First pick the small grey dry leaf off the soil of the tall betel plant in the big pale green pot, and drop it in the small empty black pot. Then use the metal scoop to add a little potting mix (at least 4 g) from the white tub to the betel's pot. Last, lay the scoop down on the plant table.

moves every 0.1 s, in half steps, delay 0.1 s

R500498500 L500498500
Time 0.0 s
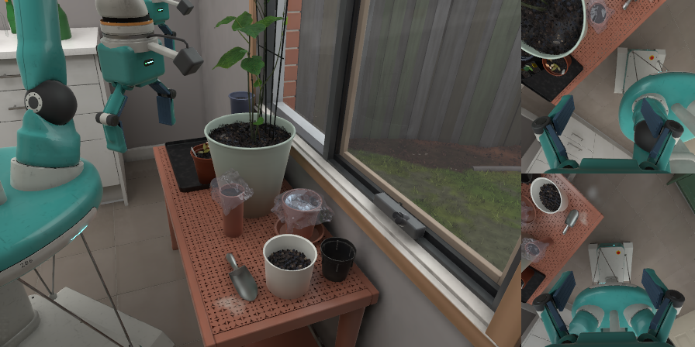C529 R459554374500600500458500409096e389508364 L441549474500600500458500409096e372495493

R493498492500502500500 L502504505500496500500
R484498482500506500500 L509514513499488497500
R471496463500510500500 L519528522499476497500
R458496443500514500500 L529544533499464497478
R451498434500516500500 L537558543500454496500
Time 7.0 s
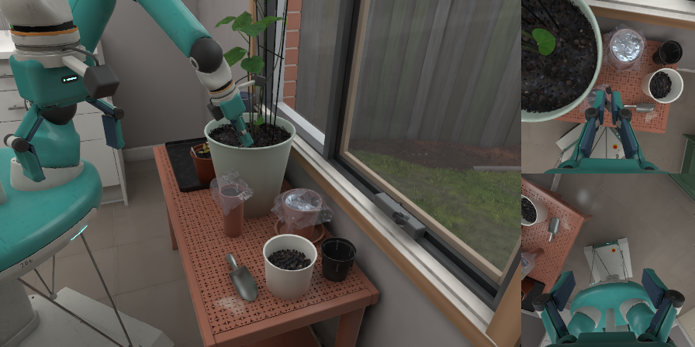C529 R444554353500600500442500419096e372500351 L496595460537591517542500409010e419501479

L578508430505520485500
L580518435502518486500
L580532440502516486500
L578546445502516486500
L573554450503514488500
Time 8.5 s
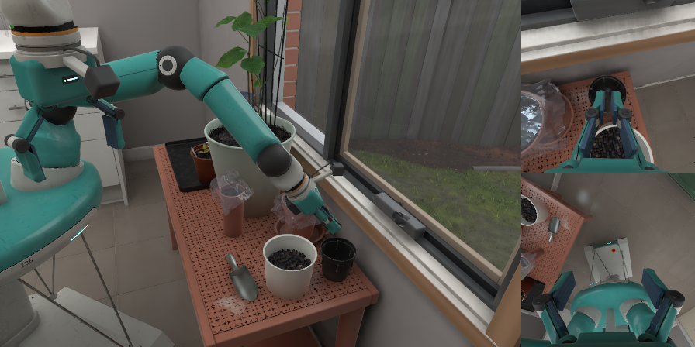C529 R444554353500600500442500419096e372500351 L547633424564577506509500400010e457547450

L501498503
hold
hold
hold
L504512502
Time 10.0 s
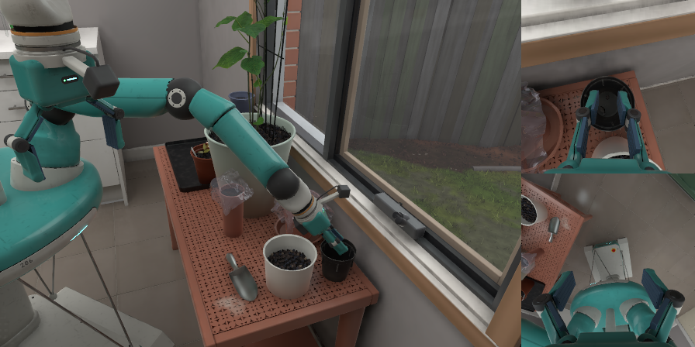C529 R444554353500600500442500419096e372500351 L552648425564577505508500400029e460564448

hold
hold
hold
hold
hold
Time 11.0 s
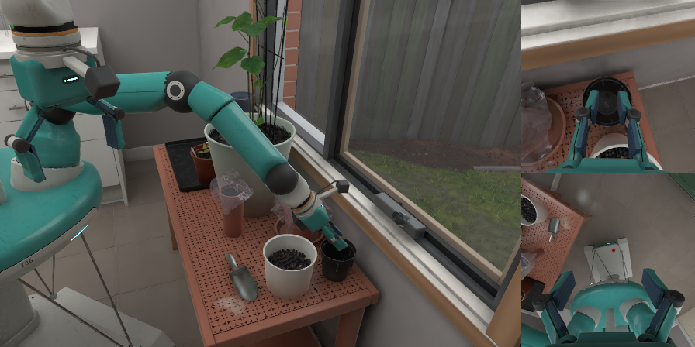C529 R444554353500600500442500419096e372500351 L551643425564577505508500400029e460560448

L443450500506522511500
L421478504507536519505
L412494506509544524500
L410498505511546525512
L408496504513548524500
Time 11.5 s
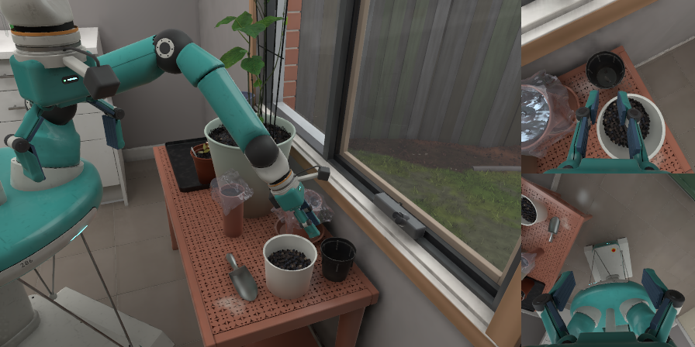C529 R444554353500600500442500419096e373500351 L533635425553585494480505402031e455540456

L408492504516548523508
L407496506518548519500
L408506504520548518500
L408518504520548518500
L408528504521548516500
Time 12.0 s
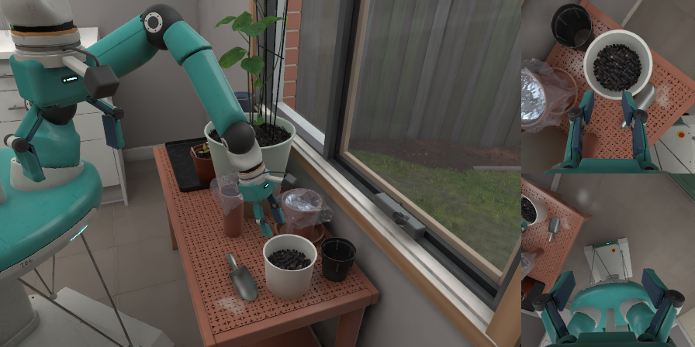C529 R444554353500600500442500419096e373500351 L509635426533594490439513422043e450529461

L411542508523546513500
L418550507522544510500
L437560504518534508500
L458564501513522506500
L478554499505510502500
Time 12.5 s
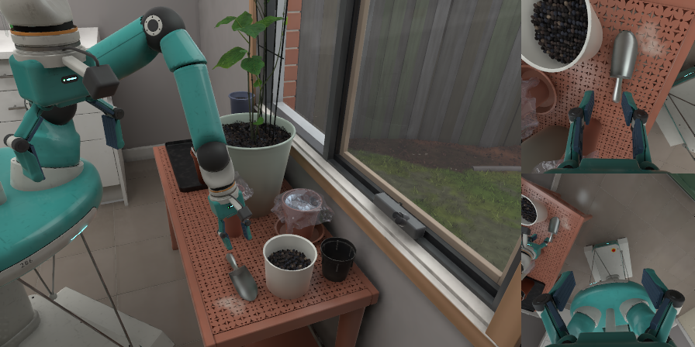C529 R444554353500600500442500419096e372500351 L489649427521598498414518453043e450530459

L492538499
L500518500
L499504502
hold
hold
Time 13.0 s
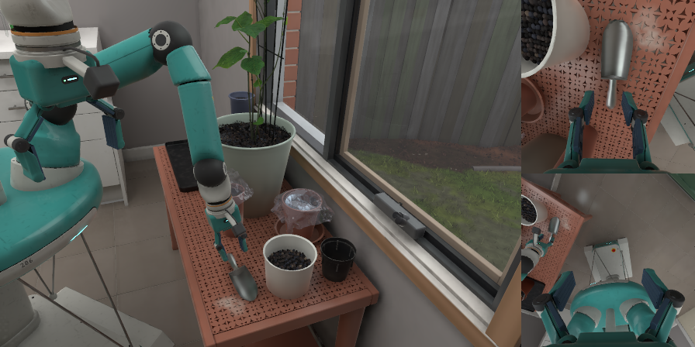C529 R444554353500600500442500419096e372500351 L487656427520598498412518455043e454536457

L500510500500500500497
L500526500
L500536500
L501538498500502500494
L502536496
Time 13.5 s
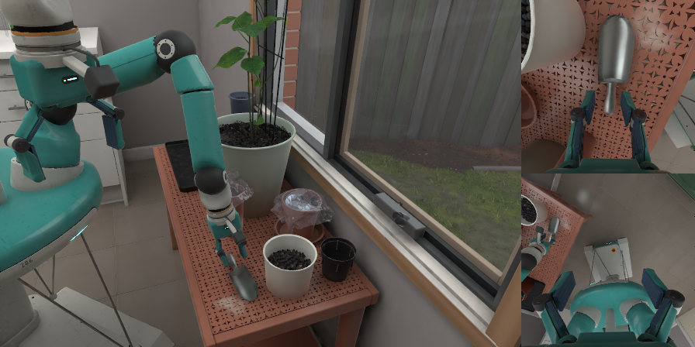C529 R444554353500600500442500419096e372500351 L487662427520598499412517456039e455540456

L502528495500500500497
L504514491
L505502489
L503498493
hold
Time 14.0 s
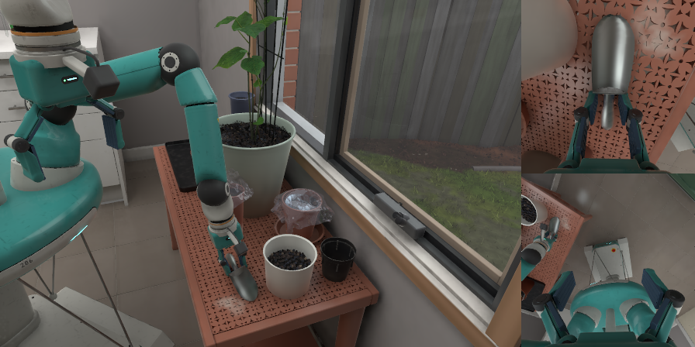C529 R444554353500600500442500419096e372500351 L488668425520598499412517456032e458547454

hold
L500496500500500500468
hold
hold
hold
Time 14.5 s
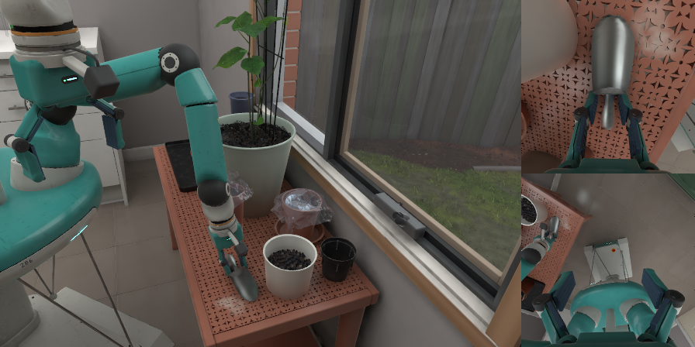C529 R444554353500600500442500419096e372500351 L488668425520598499412517456030e458547453

hold
hold
hold
hold
L498480499
L498458499
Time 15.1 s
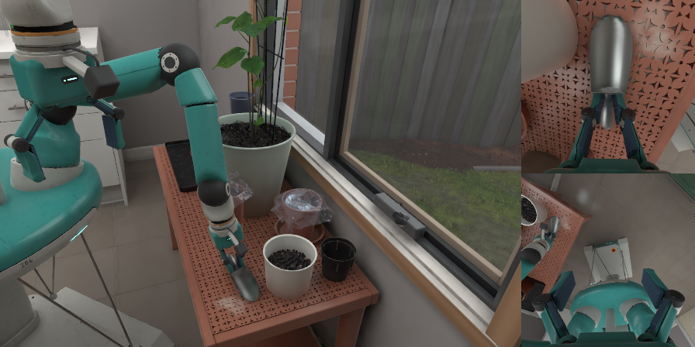C529 R444554353500600500442500419096e372500351 L488668425520598499412517456018e458547453

L500432500500498500500
L499416497501494503500
L497406492502484505500
L493402486505472509500
L491402481507458514500
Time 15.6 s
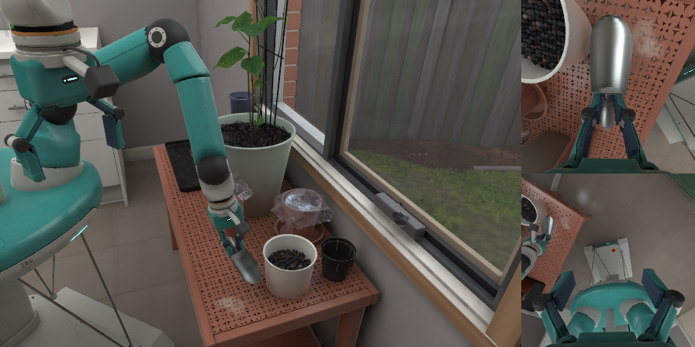C529 R444554353500600500442500419096e372500351 L488650424518598501414516451018e452533454

L489402475508450517500
L491410472505448518500
L493420473504448520500
L496434474504448520500
L500448476502446519500
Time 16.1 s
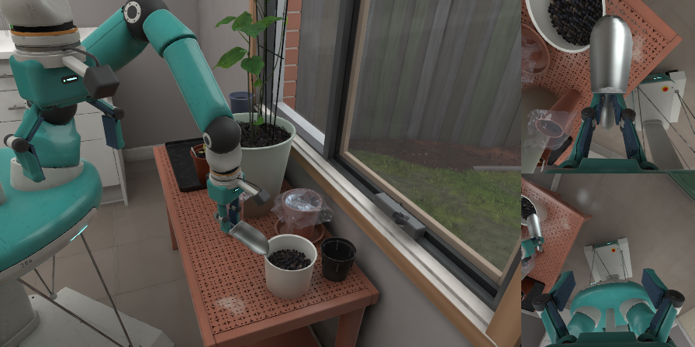C529 R444554353500600500442500419096e372500351 L486626418501599511441509419018e445523450

L504462476500446520500
L508474477498448519500
L512486479496448518500
L514492480494446519500
L515494481492446518500
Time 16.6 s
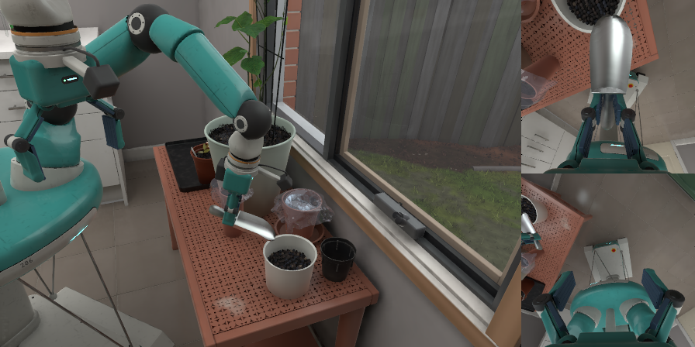C529 R444554353500600500442500419096e372500351 L488617411479598505486502401018e448528446

L519498482491448516500
L521500483489448515500
L524502482487448514500
L530502483485448513500
L532502484486446511500
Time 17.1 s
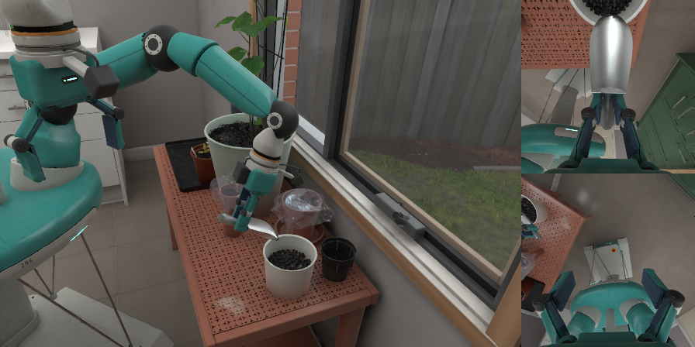C529 R444554353500600500442500419096e372500351 L493617406466592482535495407018e453538448

L535500485484446510500
L541496488483448508500
L544492489482448505500
L546488490480446504500
L547486493481448502500
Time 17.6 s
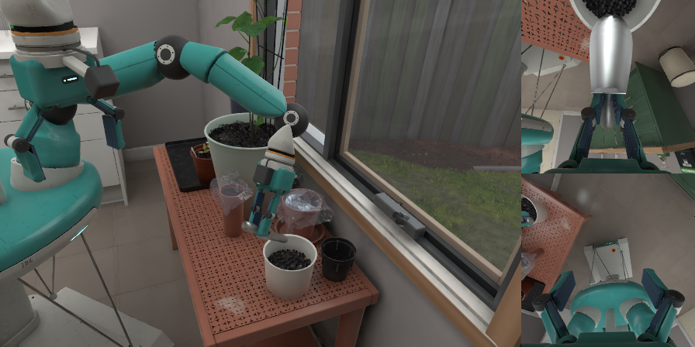C529 R444554353500600500442500419096e372500351 L504618402474585453576488436018e456543454

L545486492483452503500
L534490493486464502500
L523492497491476500500
L512494499496488498500
hold
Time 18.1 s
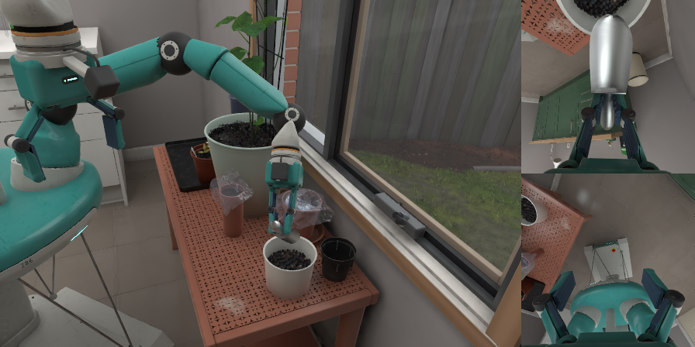C529 R444554353500600500442500419096e372500351 L514616400493576436594484471018e456542459

L498496499500500500500
hold
L499498502
L500508504492500503500
L501522507484500506500
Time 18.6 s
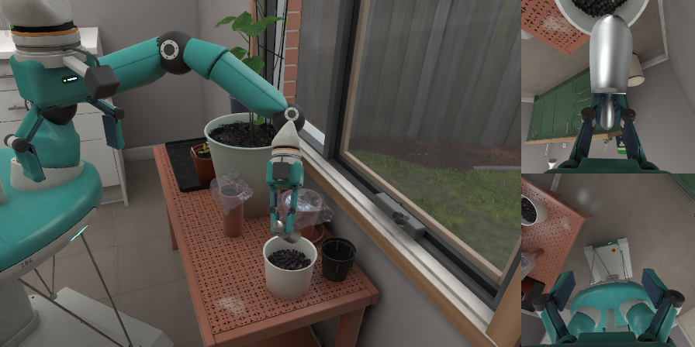C529 R444554353500600500442500419096e372500351 L515616400494576435595484473018e456541459

L502540510478500510500
L504552511472500514500
L505554513472500514500
L507552514478500510500
L505544513
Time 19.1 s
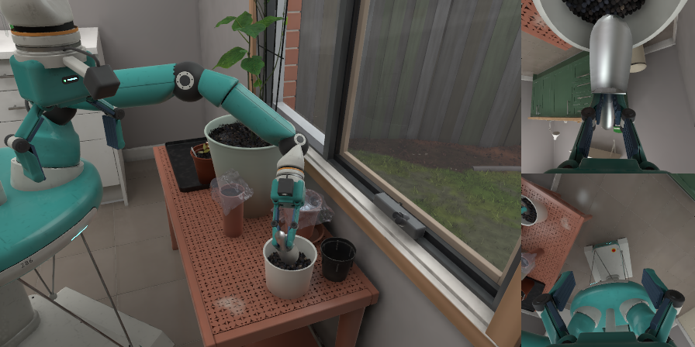C529 R444554353500600500442500419096e372500351 L516629403487558420596489476018e461558463

L503538512
L505534513
L507534514503498497500
L506530516514498493500
L506522516523500488500
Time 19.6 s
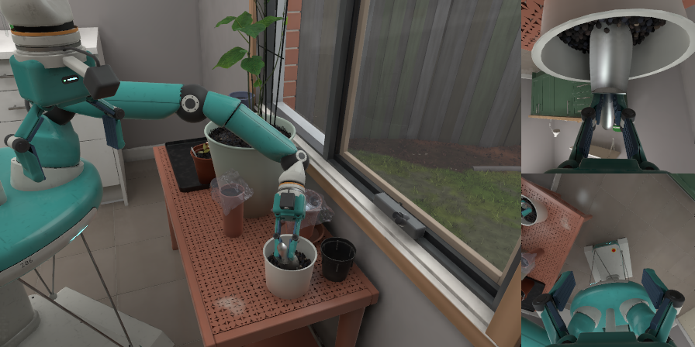C529 R444554353500600500442500419096e372500351 L518640407487558420596488476018e462572463

L504510511528500486500
L504502506533500486500
L498496499535500485500
L494490493536500483500
L492484490534502483500
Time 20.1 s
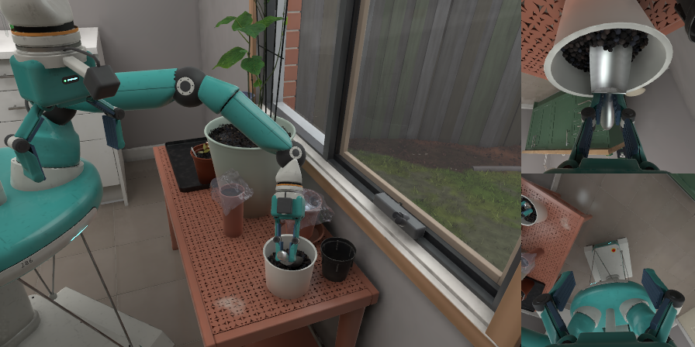C529 R444554353500600500442500419096e372500351 L518642408496579439595484472018e461561461

L492482488533502484500
L491484485534502487500
L491486485535502490500
L491488485535502490500
L493490486535502490500
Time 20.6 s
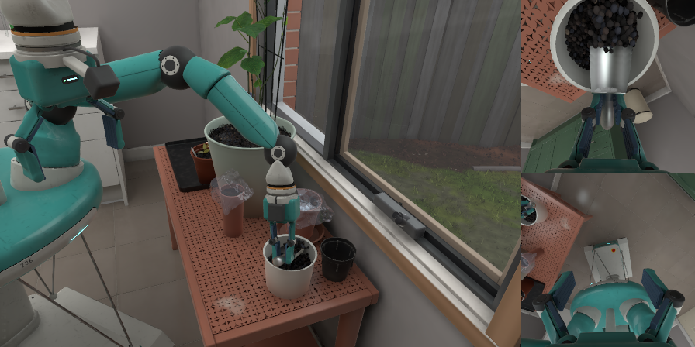C529 R444554353500600500442500419096e372500351 L516639404506594467592482465018e458548452

L493490486535502490500
L492490488537502491500
L492490488537500491500
L492490488535500490500
L492492488535500490500
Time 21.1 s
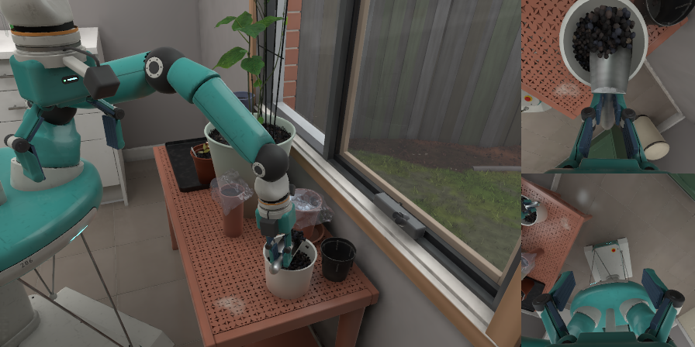C529 R444554353500600500442500419096e372500351 L515637401514599499590487459018e454546439

L492492488535500490500
L494492489536500488500
L493490490534500487500
L496490494535500485500
L498488499535500485500
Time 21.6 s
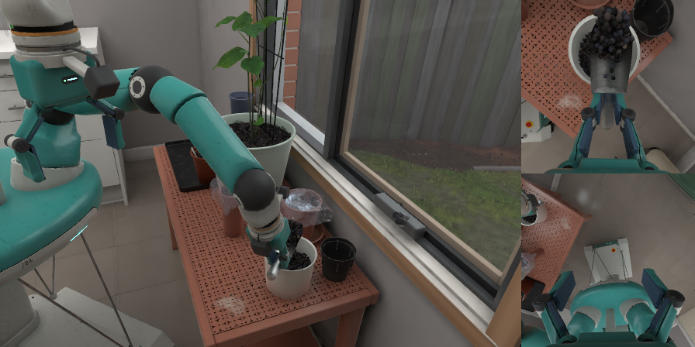C529 R444554353500600500442500419096e372500351 L513636398524592531589491455018e451552425

L500486504533500484500
L503484508532500484500
L504486511528500486500
L502488510523500488500
L501492507514500493500
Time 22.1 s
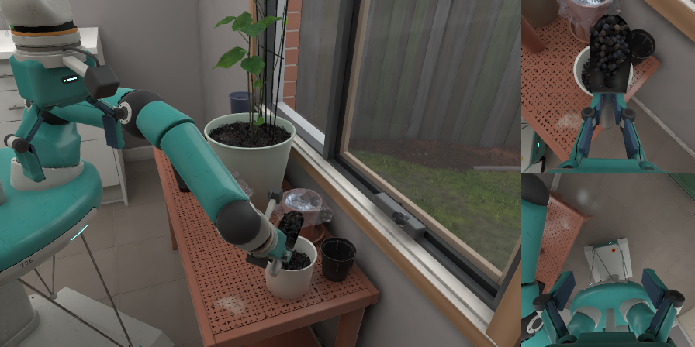C529 R444554353500600500442500419096e372500351 L514633399535576555588493453018e447561415

hold
L499496502
hold
hold
hold
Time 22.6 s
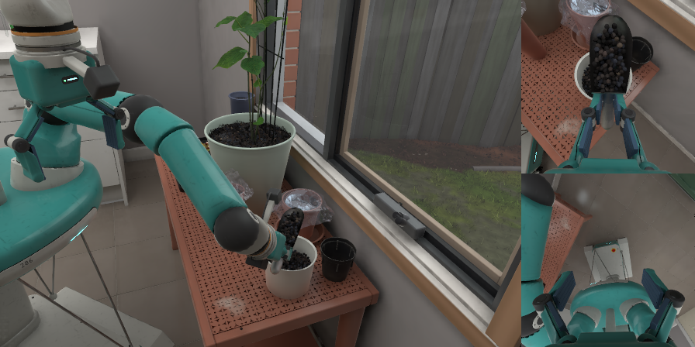C529 R444554353500600500442500419096e372500351 L514633400537573558588493453018e446563414

hold
hold
hold
hold
hold
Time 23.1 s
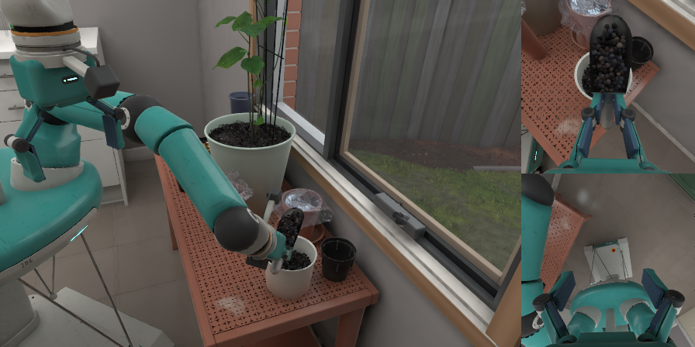C529 R444554353500600500442500419096e372500351 L514633400537573558588493453018e446563414

hold
hold
hold
hold
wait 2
L486492507
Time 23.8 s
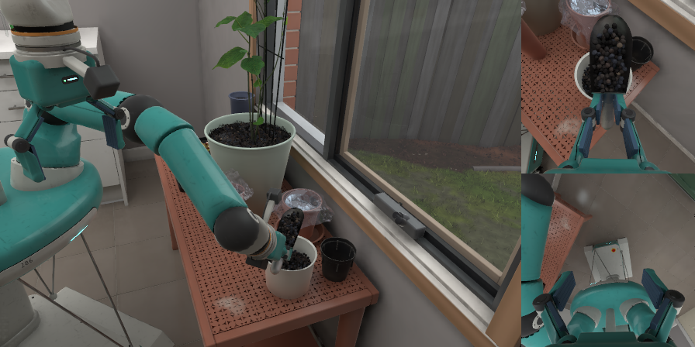C529 R444554353500600500442500419096e372500351 L514633400537573558588493453018e446563414

L472488514497502501500
L455480521
L440476530497502503500
L428472538497502503500
L420470545495502502500
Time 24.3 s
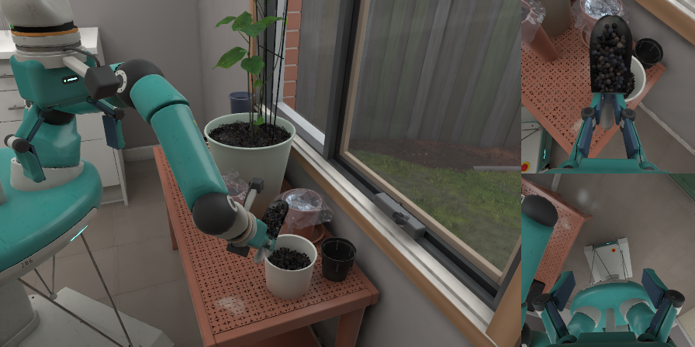C529 R444554353500600500442500419096e372500351 L504629405538574555587493451018e446548419

L419468549494502504500
L420466550496502505500
L425466554496502505500
L430466558496502505500
L435464565496502505500
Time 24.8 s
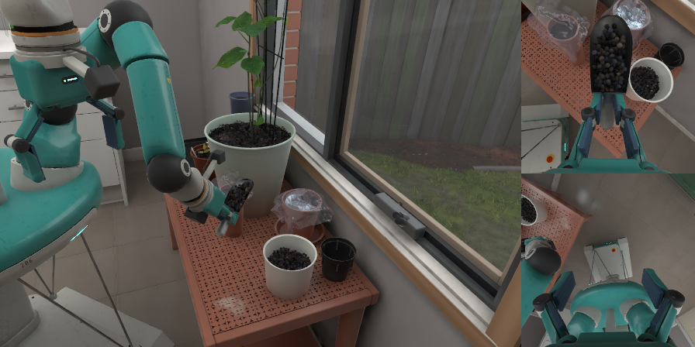C529 R444554353499600500442500419096e373500351 L483621419537578550585492448018e440524431

L442464570496502505500
L448462575494502504500
L455462579494504504500
L461462581496504505500
L467462582496502505500
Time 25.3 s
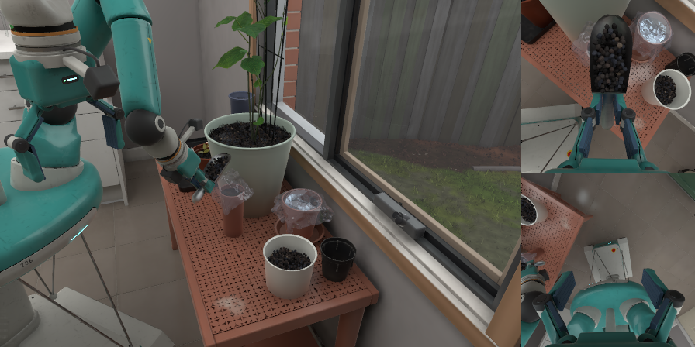C529 R444554353500600500442500419096e373500351 L468612438536582544584492446018e430508450

L475462585494504504500
L482462588494504504500
L490462590496504505500
L500464588497502503500
L509464587497502503500
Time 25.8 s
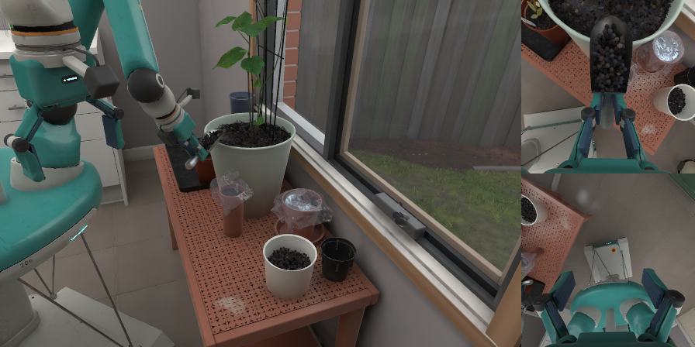C529 R444554353500600500442500419096e373500351 L463603462535586538582492443018e415498474

L514466590497504503500
L519466588497504503500
L523468585497502503500
L524470577497502503500
L523474565497504501500
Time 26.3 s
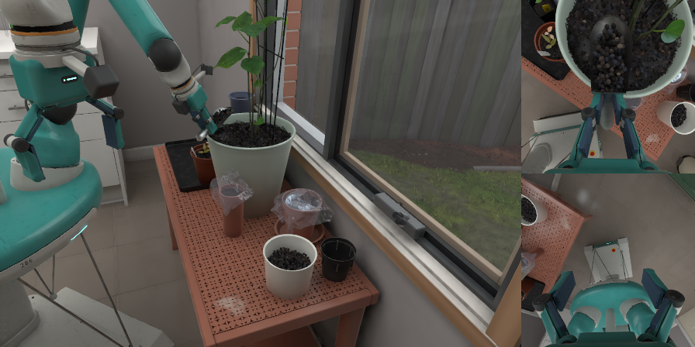C529 R444554353500600500442500419096e372500351 L468595485533589532581492441018e400495486

L516480547499502502500
L508486530
L504490515500500500500
hold
L499496502
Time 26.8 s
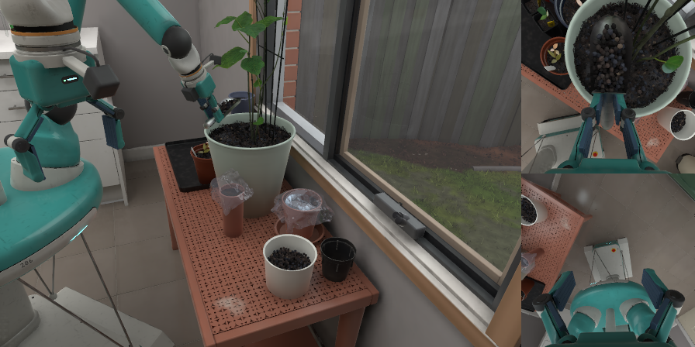C529 R444554353500600500442500419096e372500351 L471592495532590530580492440018e397495488

hold
hold
hold
L498498499489502500500
L498500499477504496500
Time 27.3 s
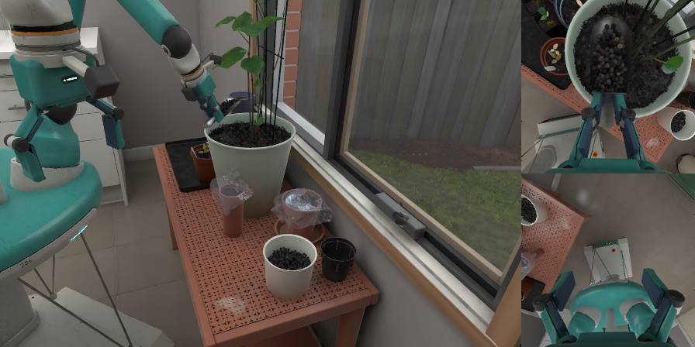C529 R444554353500600500442500419096e372500351 L471592495532590530580491440018e397495488

L499500502469504495500
L499500502467504496500
L502498501468504494500
L502496501470504493500
L499496502473504492500
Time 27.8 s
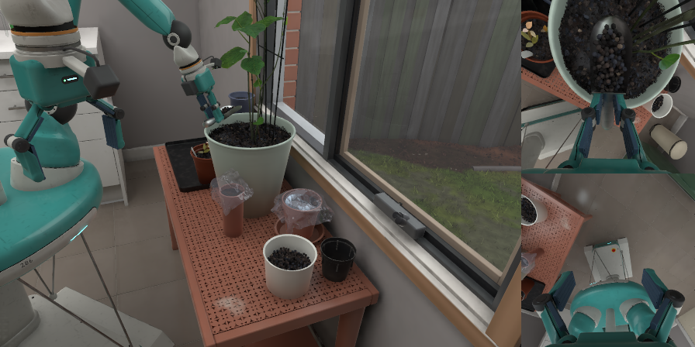C529 R444554353500600500442500419096e372500351 L472592495537593502577471443018e393494489

L500498500474502490500
L502498501473502488500
L502498501471502487500
L501498503468500483500
L502496501463498479500
